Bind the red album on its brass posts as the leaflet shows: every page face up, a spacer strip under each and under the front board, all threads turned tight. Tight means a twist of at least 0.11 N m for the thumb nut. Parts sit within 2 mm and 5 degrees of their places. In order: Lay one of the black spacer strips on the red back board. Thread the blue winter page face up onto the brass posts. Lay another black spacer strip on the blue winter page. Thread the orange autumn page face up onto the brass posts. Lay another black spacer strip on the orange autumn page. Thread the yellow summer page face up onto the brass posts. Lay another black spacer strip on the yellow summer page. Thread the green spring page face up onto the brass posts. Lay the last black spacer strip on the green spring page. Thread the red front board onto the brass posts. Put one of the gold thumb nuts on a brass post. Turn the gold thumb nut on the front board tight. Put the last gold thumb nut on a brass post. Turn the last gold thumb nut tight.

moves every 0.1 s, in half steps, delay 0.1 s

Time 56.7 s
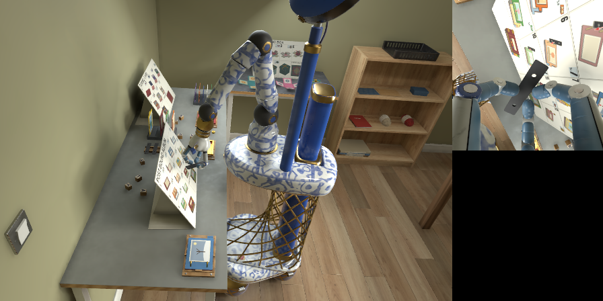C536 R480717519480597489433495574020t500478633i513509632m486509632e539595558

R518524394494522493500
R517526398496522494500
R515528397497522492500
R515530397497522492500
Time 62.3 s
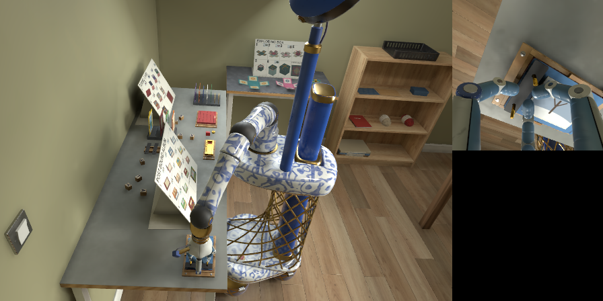C536 R491760429497600498500502600020t500477633i512509632m487509632e526657493

Rt500497500i502501500m498501500
Rt500496500i506503500m494503500
Ri508503500m493503500
Rt500500499
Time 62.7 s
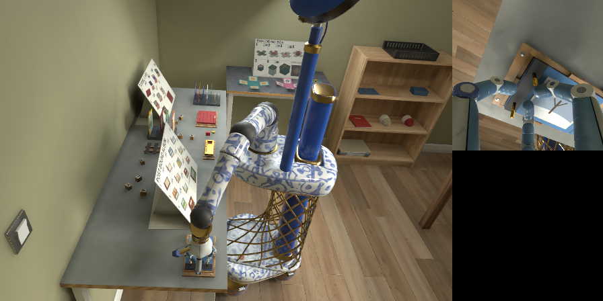C536 R491760429497600498500502600028t500474633i516511632m483511632e526657493

Ri504501501
Rt500502500
R500498500
R500488500
R499476502
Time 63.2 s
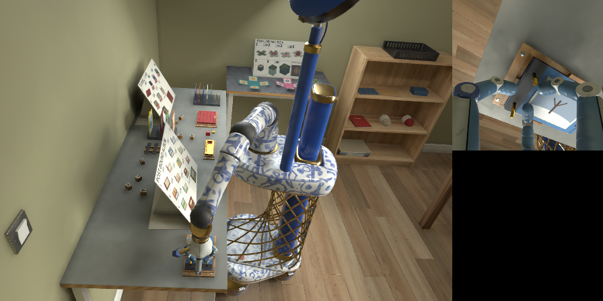C536 R491760429497600498500502600033t500475633i521512633m479512632e526657493

R501464503
R500460500
R500464500
R500474500
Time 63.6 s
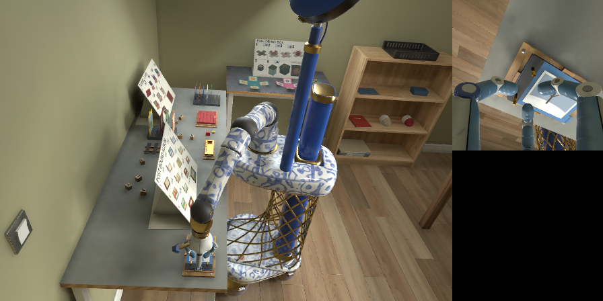C536 R491753430497600498500502600033t500475633i521512633m479513632e527652494

hold
R500496500
hold
hold
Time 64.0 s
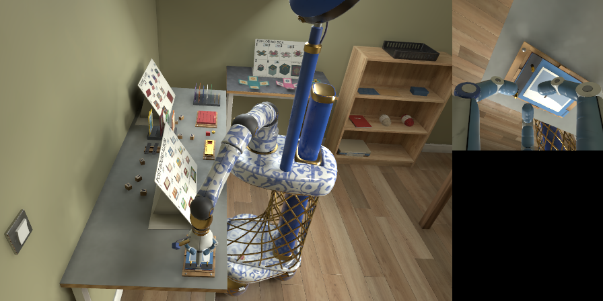C536 R491750429497600498500502600033t500475633i521512633m479513632e527650495

Rm499500501
Rt500493506i506504506m494503507
Rt500477514i521512514m479512515
Rt500462514i534519514m467519514
Rt500455507i538522507m462522507
hold
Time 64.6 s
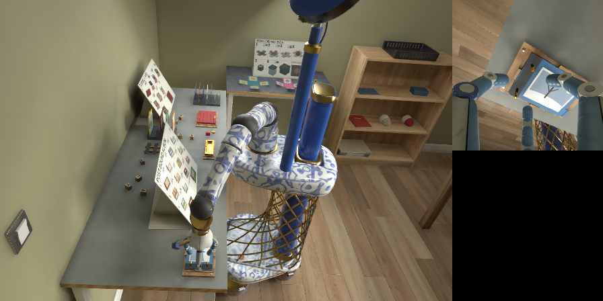C536 R491750429497600498500502600078t500452646i541523646m459523647e527650495

Rt500481498i517510498m482510498
hold
hold
hold
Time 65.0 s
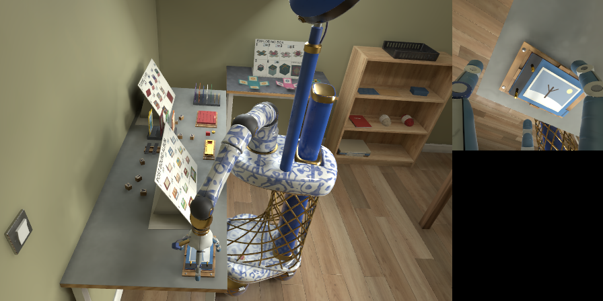C536 R491750429497600498500502600142t500420647i568539647m431540647e527650495

R502490514499496502500t500506500i497498500m503499500
R504480530499492502500t500513500i492496500m508496500
R508466547497488503500i490494500m510495500
R509456563493482506500t500509500i490494500m509495500
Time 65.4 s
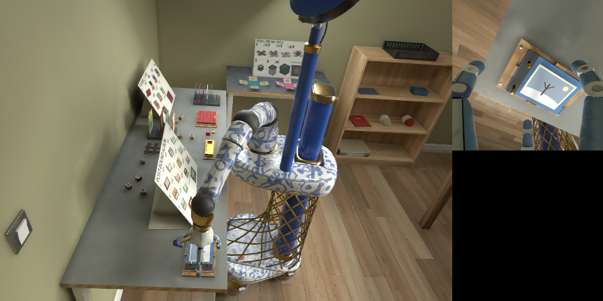C536 R492748433496600498497502600137t500425647i567538647m433539647e528645496

R510448581492478508500t500506500i491494500m509495500
R511446593492476508500t500505500i490494500m509495500
R509448598492476508500t500504500i490495500m509495500
R506452599492476508500t500506500i490495500m509495500
